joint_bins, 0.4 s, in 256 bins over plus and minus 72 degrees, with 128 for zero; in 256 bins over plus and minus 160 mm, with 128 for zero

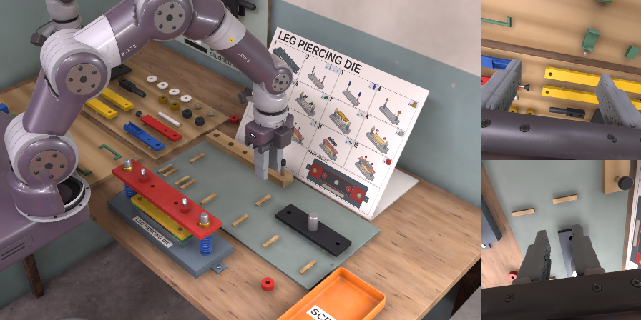R joints 19 30 22 85 0 43 72, 469 -334 113, -2 0 -100, 100 -1 -2, 30. L joints 5 0 34 109 0 36 -5, 371 217 157, 1 0 -100, 0 100 0, 94. Torso joints 692. Base. Camera -305 -1026 934, 56 56 -61, 70 -71 0

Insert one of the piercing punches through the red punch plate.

117 153 117 99 128 142 139 81 128 128 128 128 128 128 128 255 128 128 128 128
